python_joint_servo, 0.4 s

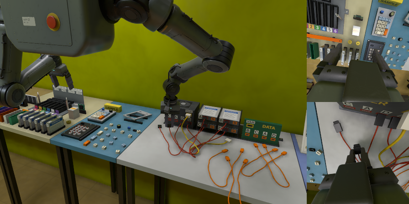R joints 48 44 -84 92 -59 -31 106, 413 -232 61, 8 3 -100, 35 -94 0, 20. L joints -23 1 11 137 39 -102 -46, 304 350 223, 26 0 -97, 0 -100 0, 94. Torso joints 609. Base. Camera -579 -568 593, 85 37 -36, 40 -92 1
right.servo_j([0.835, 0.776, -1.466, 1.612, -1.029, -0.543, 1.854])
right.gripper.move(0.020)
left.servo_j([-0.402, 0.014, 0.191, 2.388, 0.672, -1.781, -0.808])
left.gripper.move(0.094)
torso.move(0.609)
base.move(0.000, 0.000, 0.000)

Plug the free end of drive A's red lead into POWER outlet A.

right.servo_j([0.859, 0.698, -1.420, 1.468, -1.071, -0.528, 2.071])
right.gripper.move(0.000)
